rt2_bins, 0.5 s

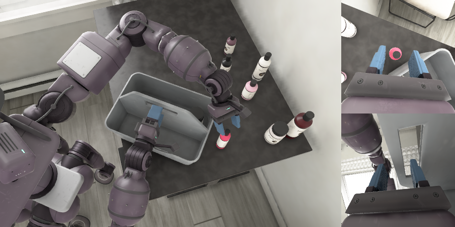R 534 358 213, -4 100 0, 0 0 -100, 50. L 782 408 191, 45 -41 -79, -67 -74 0, 52. Camera 732 36 1020, -17 38 -91, 93 37 -2

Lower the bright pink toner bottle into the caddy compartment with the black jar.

0 127 165 129 128 128 126 120 134 122 105 129 127 127 115
